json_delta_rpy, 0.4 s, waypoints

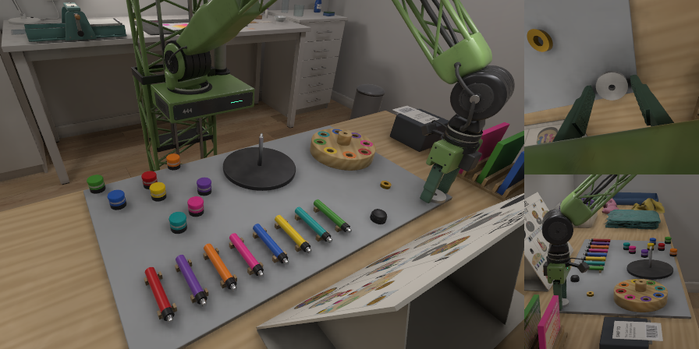R 966 214 17, 1 0 -100, 0 100 0, 60. Base. Camera 1202 -453 442, -66 48 -57, 55 83 6

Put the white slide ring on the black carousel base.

{"arm": {"position": {"x": 0.1, "y": -0.7, "z": -3.0}, "grip": 0.20}}
